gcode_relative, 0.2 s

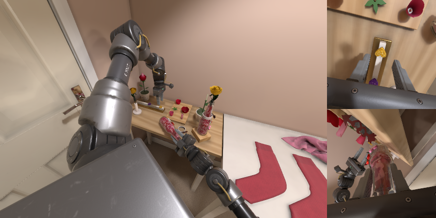R 391 354 51, 13 98 -16, -66 -4 -75, 36. L 479 632 92, 2 -2 -100, -87 -50 0, 46. Base. Head 54 39. Camera 101 70 567, 46 63 -63, 81 -59 0

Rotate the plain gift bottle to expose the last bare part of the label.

T1 G91 G1 X0.0 Y0.0 Z0.0 A0.0 B0.0 C0.0 S27.2
T2 G91 G1 X0.3 Y0.0 Z-19.7
